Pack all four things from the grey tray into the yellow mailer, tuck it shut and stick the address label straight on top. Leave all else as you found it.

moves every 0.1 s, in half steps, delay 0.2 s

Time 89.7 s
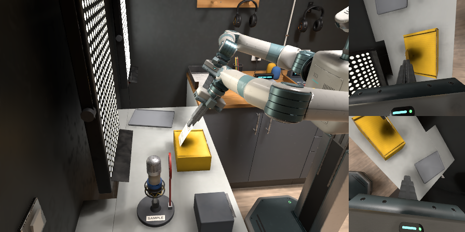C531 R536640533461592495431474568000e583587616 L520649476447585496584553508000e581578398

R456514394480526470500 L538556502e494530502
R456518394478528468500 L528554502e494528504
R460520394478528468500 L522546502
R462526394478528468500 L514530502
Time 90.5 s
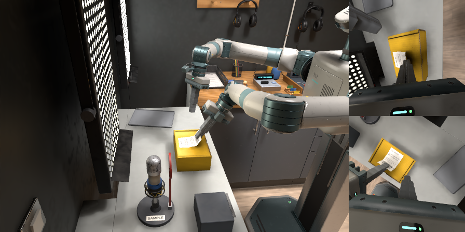C531 R522647500491597479452514587000e566594587 L529664477447585496584553508000e579585399

R468542396478528468500
R470550402478526470500
R474554412480524472500
R482558436484518480500
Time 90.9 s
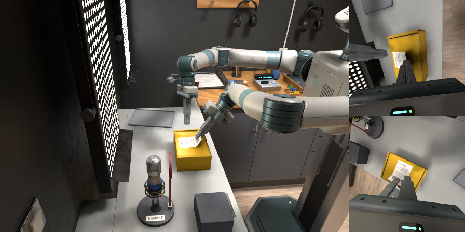C531 R516654483506594468470532590000e562602571 L529664477447585496584553508000e579585399

R492558464490512488500
R498552484
R500546496
R502528500
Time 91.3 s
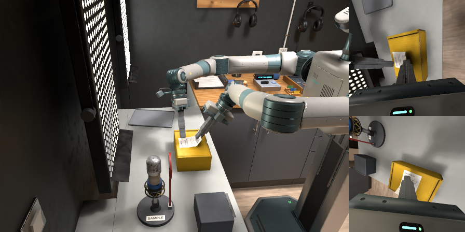C531 R512664473513590459484543589000e561610563 L529664477447585496585553508000e579585399

hold
R502504500
hold
hold
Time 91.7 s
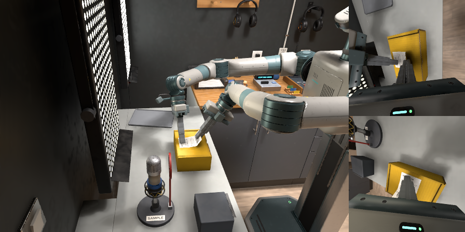C531 R512668472513590458484543589000e562612563 L529664477447585496584553508000e579585399

L502498498500500500516
hold
hold
hold
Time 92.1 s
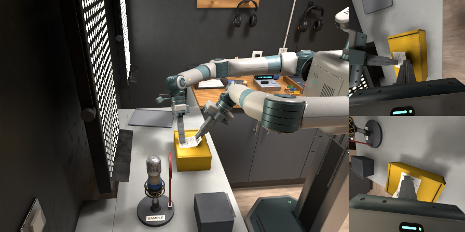C531 R512668472513590458484543589000e562612563 L529664477447585496584553508016e579585399

L504496500
L512488500
L524476500500500500507
L544460490
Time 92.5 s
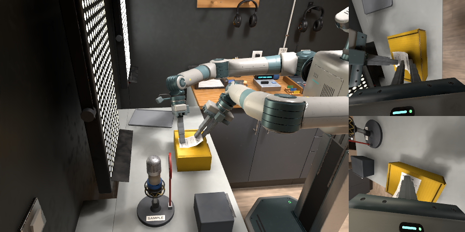C531 R512668472513590458484543589000e562612563 L529664477447585496584553508016e579585398

R504500500 L558448474500500498528
R504490500 L562444446502502494500
R512480502 L554444422504502492528
R542478504 L540456398506502488500e562476384
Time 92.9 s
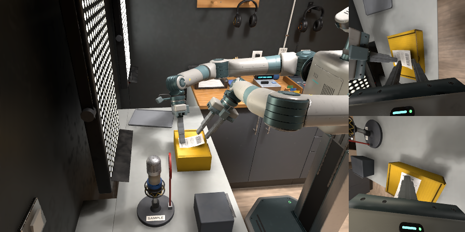C531 R512668472513590458484544589000e562612563 L536657475447585496585553508051e582580393

R570486506 L526466386506502488500e570486380
R566506506 L510478384506504488500e574496384
R544522506 L498486388506504488500
R518522504500500498500 L492492406504502490500
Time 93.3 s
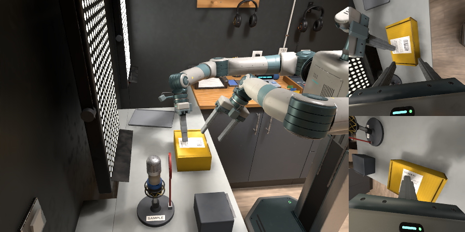C531 R519666473512590459484543589000e563611570 L542650458452588500588547508079e593577374

R506512502 L490496430504500492500
R504492502 L496498460
R512482502 L500498482
R540480504
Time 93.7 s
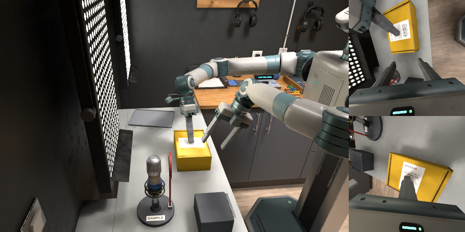C531 R522669473513590459485543589000e563613571 L540649443457590503590542508079e601578363

R564486508e506492534
R562506508
R540520506
R518522502
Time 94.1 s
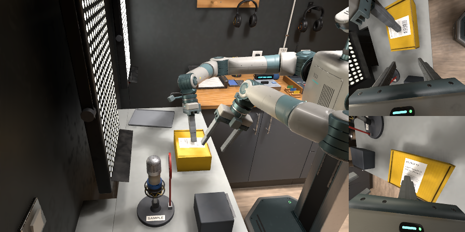C531 R528667474513590459485543589000e564611576 L540649442458591503591542508079e602578362

hold
hold
hold
hold
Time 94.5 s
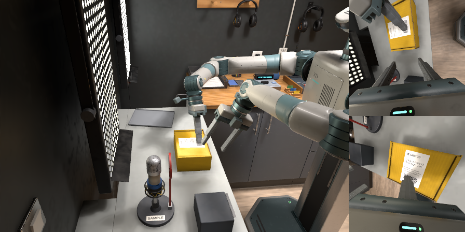C531 R531669474513590458484543589000e564613577 L540649442458591503590542508079e602578362

hold
L500498504
hold
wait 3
R502484500
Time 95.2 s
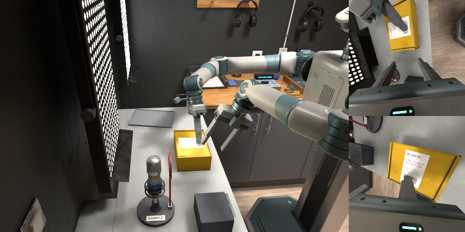C531 R531669474513590458484543589000e564613577 L540649442458591503590542508079e601578362

R502462504502502502529
R502434520508506512500
R502418542514510526540
R504420568520512536531
R506430588522514540531
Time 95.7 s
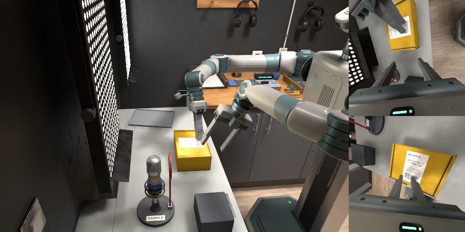C531 R531661477506592462485539591049e564606579 L540649442458591503591542508079e601578362

R506448604522516540500
R508464614522516540500
R508476618522516540500
R510482616522514538500
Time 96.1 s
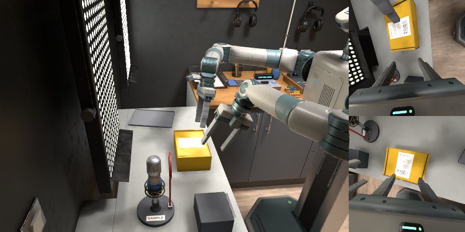C531 R532652492482595474485524596080e568596591 L540649442458591503590542508079e601578362

R510488598520512532500
R508492576514510524500
R504496544510506514500
R502498522
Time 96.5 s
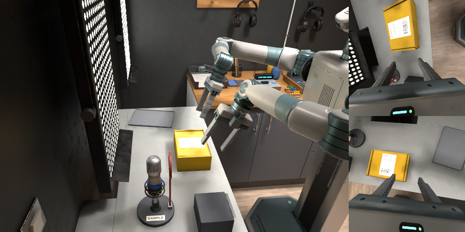C531 R534649509462591486489510599080e573592602 L540649442458591503590542508079e601578362

R502498506
hold
hold
hold
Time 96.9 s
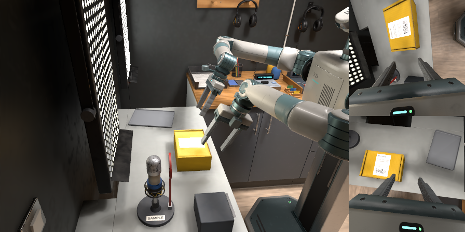C531 R533649512459591489490508599080e574592603 L540649442458591503590542508079e601578362

hold
hold
R504498500
hold
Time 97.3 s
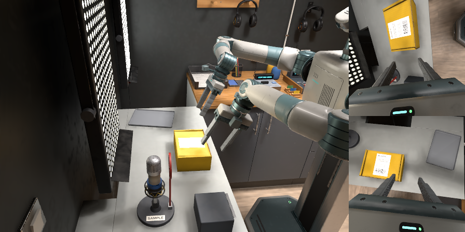C531 R534649512459591489490508599080e574592603 L540649442458591503590542508079e601578362

hold
hold
hold
hold
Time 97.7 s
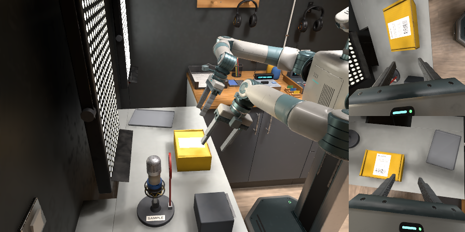C531 R534649512459591489490508599080e574592603 L540649442458591503590542508079e601578362

done
